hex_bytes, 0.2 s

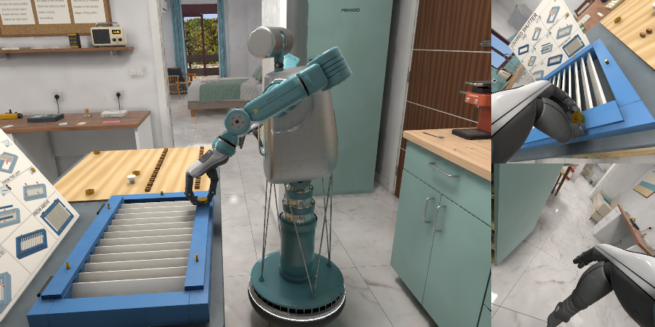R 19 545 1855, 8 100 -1, -99 8 14, 96, tips 15 -12 123, 21 106 124, 4 106 125. L -123 393 848, 1 100 0, 89 0 45, 18, tips 16 -30 123, 22 -65 125, 4 -61 125. Base. Camera 1340, -1 33 94, 100 2 0

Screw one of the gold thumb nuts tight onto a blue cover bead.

8008008008008008000008008008008008008008008008007FA7FF7F77F37F7ABDF71800800800800800800800800800800800800
